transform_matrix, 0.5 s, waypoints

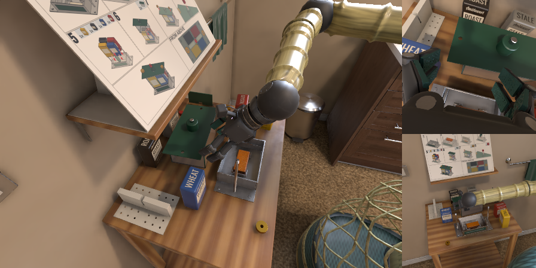R 735 214 136, 65 15 -75, 19 -98 -3, 102. Camera 541 567 581, 38 -59 -71, -87 -49 -7
matrix: 0.736 0.195 0.649 0.735 0.127 -0.980 0.150 0.214 0.665 -0.028 -0.746 0.136; gripper: 0.102

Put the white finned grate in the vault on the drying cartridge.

matrix: 0.750 0.183 0.635 0.790 0.125 -0.983 0.135 0.340 0.649 -0.022 -0.760 0.139
